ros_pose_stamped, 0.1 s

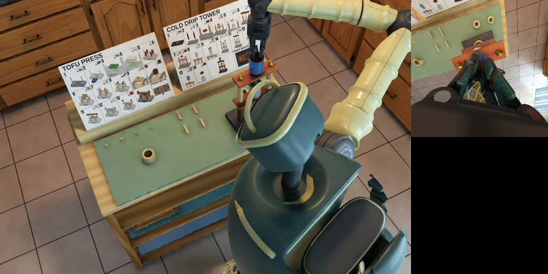R 545 -463 424, 0 1 -100, -80 -60 -1, 16. Base. Camera -193 465 1627, 42 -36 -83, -71 -70 -6
pose: {position: {x: 0.5455, y: -0.4633, z: 0.4245}, orientation: {x: -0.895, y: 0.445, z: 0.001, w: 0.004}}
gripper: {position: 0.0157}
base: {forward: 0.0000, left: 0.0000, turn_left: 0.000}

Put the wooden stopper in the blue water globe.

pose: {position: {x: 0.5466, y: -0.4636, z: 0.4230}, orientation: {x: -0.895, y: 0.445, z: -0.003, w: 0.002}}
gripper: {position: 0.0269}
base: {forward: 0.0000, left: 0.0002, turn_left: 0.000}
